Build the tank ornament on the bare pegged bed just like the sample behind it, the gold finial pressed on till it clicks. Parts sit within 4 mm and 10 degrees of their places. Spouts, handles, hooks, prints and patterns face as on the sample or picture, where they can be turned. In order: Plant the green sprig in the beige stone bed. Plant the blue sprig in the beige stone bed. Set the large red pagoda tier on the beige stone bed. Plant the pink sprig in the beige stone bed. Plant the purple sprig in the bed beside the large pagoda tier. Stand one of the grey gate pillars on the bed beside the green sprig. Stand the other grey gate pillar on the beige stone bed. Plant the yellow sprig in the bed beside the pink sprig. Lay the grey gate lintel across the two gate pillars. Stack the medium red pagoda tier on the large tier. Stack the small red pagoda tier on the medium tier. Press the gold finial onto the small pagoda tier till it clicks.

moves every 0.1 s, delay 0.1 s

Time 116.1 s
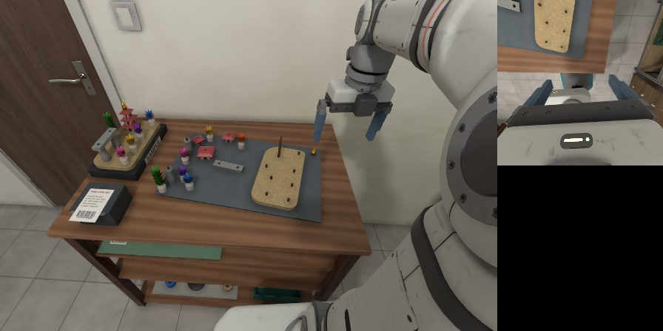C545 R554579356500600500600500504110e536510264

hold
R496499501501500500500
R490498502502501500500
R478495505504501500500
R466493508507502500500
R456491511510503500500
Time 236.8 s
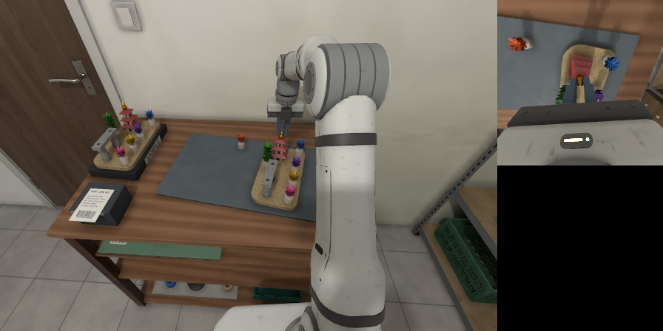C545 R531624418499600500600501499013e534533329

hold
hold
hold
R500498500
R500495500
R500493499
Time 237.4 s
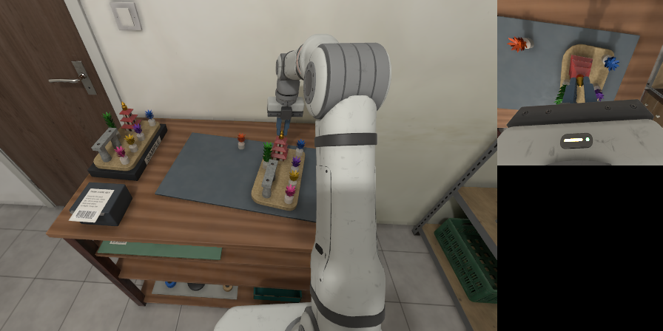C545 R531623418499600500600501499013e534533329

R500494499
hold
R500501501
R500505500
R500508500
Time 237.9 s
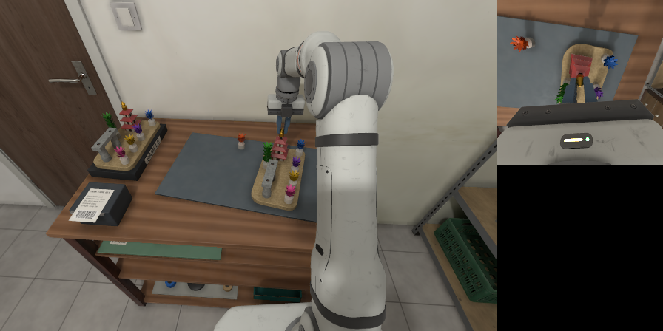C545 R531622418499600500600501499013e534533329

R500511500
R500513500
R500514500
R500518500
R500520500
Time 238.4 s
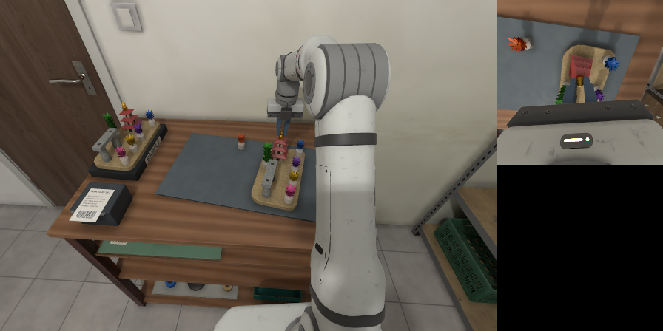C544 R531624419499600502600501499013e534533330

hold
hold
R500521500
hold
hold
R500521500
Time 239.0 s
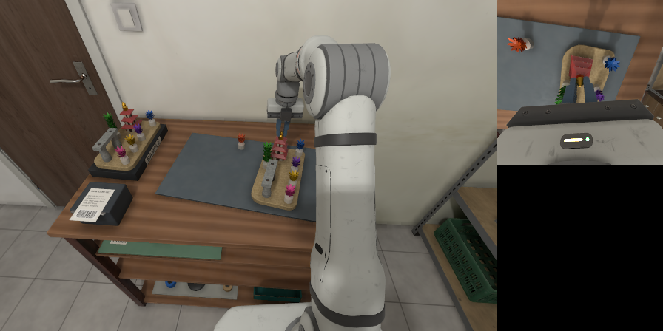C544 R531624419499600502600501499013e534533331

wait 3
R500522500
hold
hold
R500523500
hold
hold
R500524500
R500525500
hold
hold
R500522500
R500519500
R500514500
R500508499
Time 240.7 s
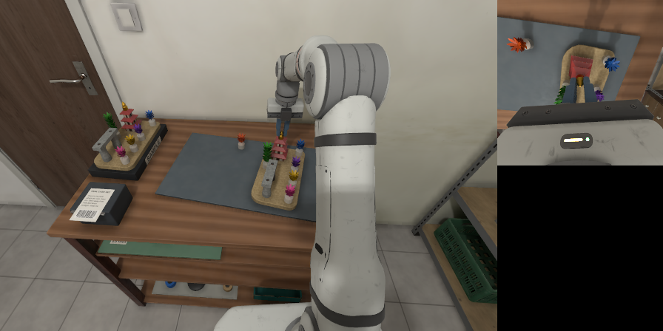C544 R531624418499600502600501499013e534533330

R500503499
R500499499
R500498499
hold
hold
R500498499499501500514
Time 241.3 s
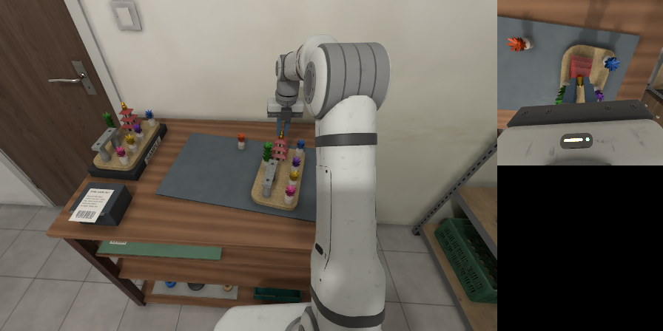C545 R531624418500600501600500499013e534533329

hold
hold
R500499500500500500500
hold
hold
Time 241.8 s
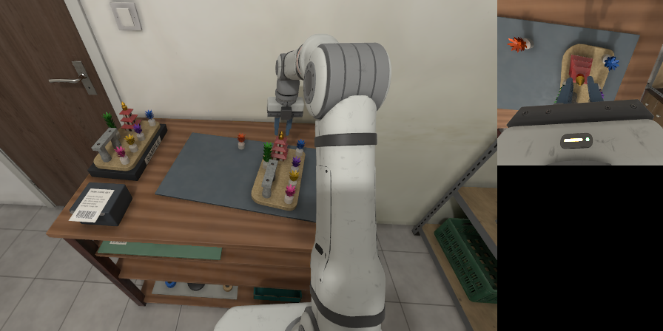C545 R531623418500600501600500499027e534533329

R501497498
R501491495
R502482486500500500540
R502473473500500500540
R504466463500500500540
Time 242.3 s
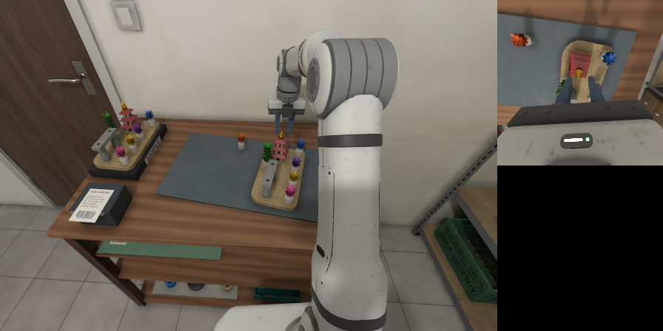C545 R531617412500600500600500499040e534528323

R504462458500500500540
R504467462
R503477469
R502488480
R501495490
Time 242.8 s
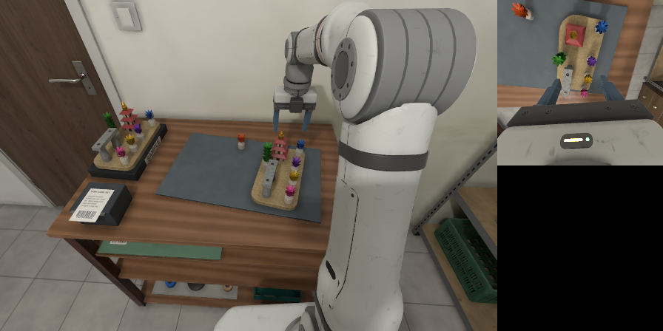C545 R533603395500600501600500499080e535518305

hold
R500500499
hold
hold
hold
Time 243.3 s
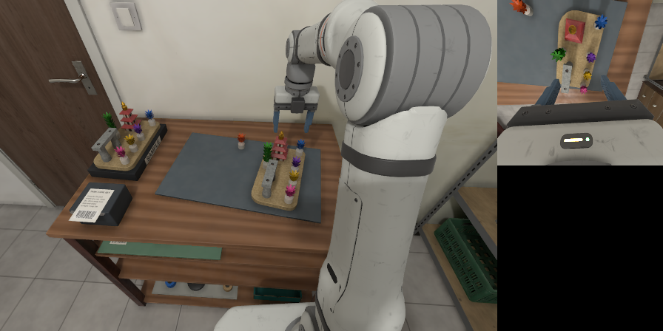C545 R533602394500600501600500499080e535518304

hold
hold
hold
hold
hold
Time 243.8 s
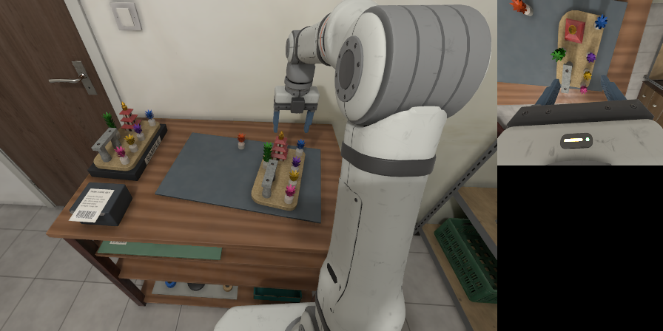C545 R533602394500600500600500499080e535518304

hold
hold
hold
hold
hold
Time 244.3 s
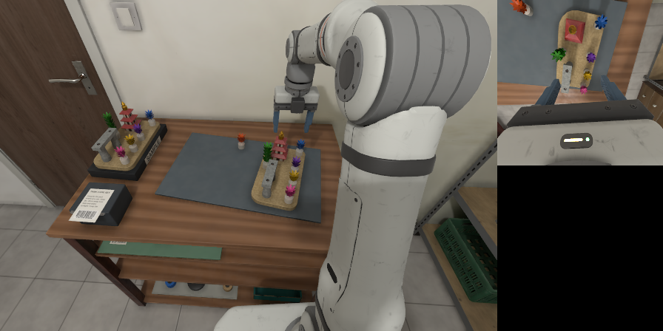C545 R533602394500600500600500499080e535518304

done
